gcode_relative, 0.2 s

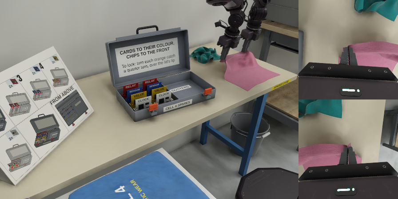R 518 -68 86, 17 1 -98, 9 -100 0, 3. L 490 120 93, 21 1 -98, 9 -100 1, 2. Base. Camera -406 1101 638, 73 -44 -53, -52 -86 0

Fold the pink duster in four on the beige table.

T1 G91 G1 X-18.4 Y-1.1 Z11.8 A0.2 B-3.2 C0.5 S0.9
T2 G91 G1 X-18.8 Y0.2 Z10.5 A0.6 B-3.5 C0.0 S0.0
